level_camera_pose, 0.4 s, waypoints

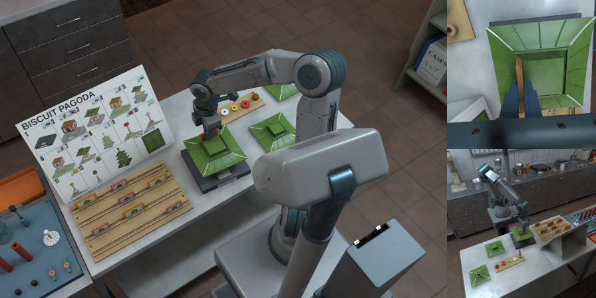R -58 1067 813, 0 100 0, 45 0 -89, 7. Base. Camera 1195, -1 82 58, 100 1 0
R485767453500600500545500411007 B500500500

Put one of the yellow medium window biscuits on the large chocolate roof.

R485768453500600500545500411007
